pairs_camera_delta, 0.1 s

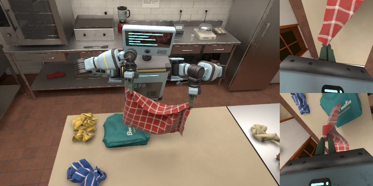R -53 -23 1044, -1 91 42, 27 -40 88, 12. L 305 68 1025, 0 90 44, 27 -43 87, 2. Base. Camera 2004, 3 -75 -67

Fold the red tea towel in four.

R: position x=-28 y=+13 z=-17 rotation rx=-0.7 ry=-7.8 rz=-3.6 grip=-5 | L: position x=+7 y=-30 z=+7 rotation rx=-0.7 ry=-7.4 rz=-4.2 grip=-2 | base forward=+0 left=+0 turn_left=+0.0
